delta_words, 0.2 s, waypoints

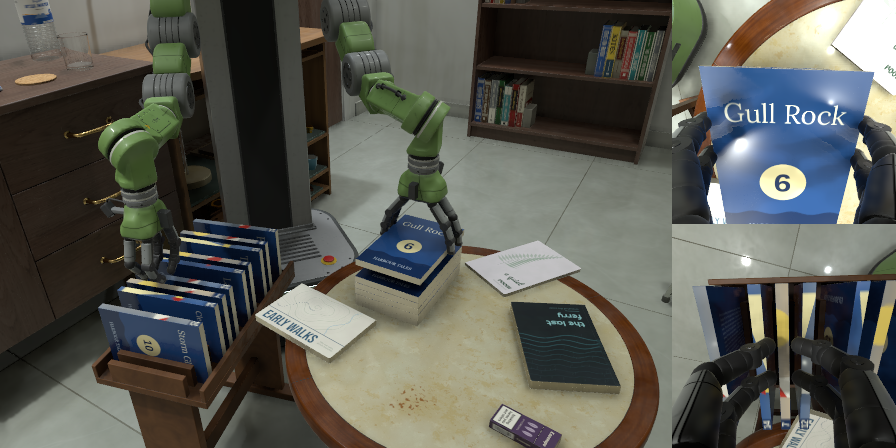R -361 577 873, 0 100 0, 30 0 95, 14, tips 18 -15 146, 18 15 146, -18 15 146, -18 -15 147. L 153 580 980, 0 100 0, 84 0 -54, 126, tips 19 75 145, 18 -74 146, -18 -74 146, -18 75 146. Base. Camera 1150, -2 49 87, 100 4 0

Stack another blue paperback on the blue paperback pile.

R right 4 down 19 near 1 open 1t500500500i500500500m500500500r500500499 L left 1 down 13 tipaway 0 close 8t500473506i500541506m500539506r500458507 B500500500
